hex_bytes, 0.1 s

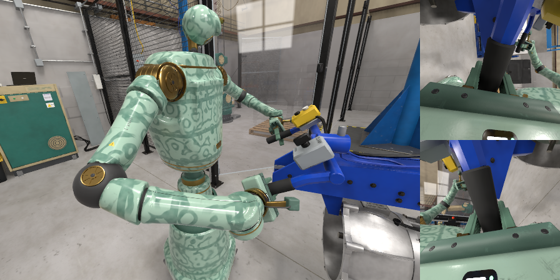R 167 326 449, 55 26 79, 30 82 -48, 33. L 338 324 831, -18 40 -90, -58 -78 -23, 33. Base. Camera 538, -2 34 94, 100 5 0

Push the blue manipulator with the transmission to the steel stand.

800800800800800800FEE800800800800800800FF380F7FB800
